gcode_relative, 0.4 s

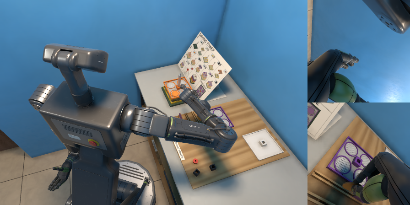R 386 -435 895, -7 -5 -100, 56 -83 0, 0, tips 14 38 124, 17 51 126, 6 43 65, -10 41 58, -21 41 52. L -144 284 701, -64 16 75, 77 15 62, 96, tips 15 12 123, 21 -106 124, 4 -106 125, -13 -107 122, -28 -104 102. Base. Camera -364 -386 1854, 61 19 -77, 29 -96 -1

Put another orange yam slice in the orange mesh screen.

T1 G91 G1 X59.7 Y8.9 Z24.4 A7.4 B3.3 C2.5 S0.5
T1 M100 (middle) 0.0 1.0 -2.0
T1 M100 (ring) -0.9 2.1 -1.8
T1 M100 (little) -0.5 1.4 -0.8
T2 G91 G1 X-0.3 Y0.0 Z-0.1
